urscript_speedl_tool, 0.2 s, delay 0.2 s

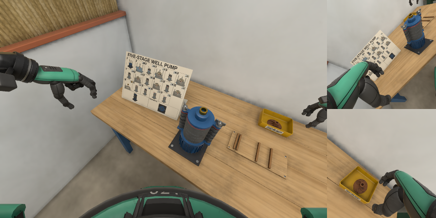R 662 469 317, 1 100 1, 50 -1 87, 59, tips 15 9 125, 23 84 126, 6 84 125, -10 41 65, -22 39 59. L -278 306 288, 0 100 -1, -70 -1 -71, 60, tips 15 -9 125, 24 -84 126, 6 -85 126, -10 -40 66, -21 -39 59. Base. Head 0 49. Camera 625, 0 78 63, 100 0 0

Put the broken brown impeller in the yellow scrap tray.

speedl(in_tool([-0.021, -0.029, -0.040, 0.00, 0.00, 0.00]), a=5) # right
rq_move(96) # right
set_thumb([0.000, 0.000, 0.000]) # right
set_index([0.000, 0.000, 0.000]) # right
set_middle([0.000, 0.000, 0.000]) # right
set_ring([0.000, 0.000, 0.000]) # right
set_little([0.000, 0.000, 0.000]) # right
speedl(in_tool([0.000, 0.000, 0.000, 0.00, 0.00, 0.00]), a=5) # left
rq_move(96) # left
set_thumb([0.000, 0.000, 0.000]) # left
set_index([0.000, 0.000, 0.000]) # left
set_middle([0.000, 0.000, 0.000]) # left
set_ring([0.000, 0.000, 0.000]) # left
set_little([0.000, 0.000, 0.000]) # left
set_base([0.000, 0.000, 0.00])
set_head([0.00, 0.00])
